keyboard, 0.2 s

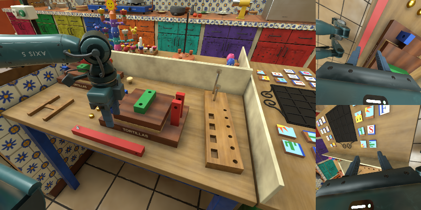R 424 195 205, 26 85 45, -22 51 -83, 52. L -137 309 339, 0 100 0, 12 0 99, 46. Base. Head 20 38. Camera 425, 0 61 79, 100 0 0

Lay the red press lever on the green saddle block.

L> d5 f19 s14 e9
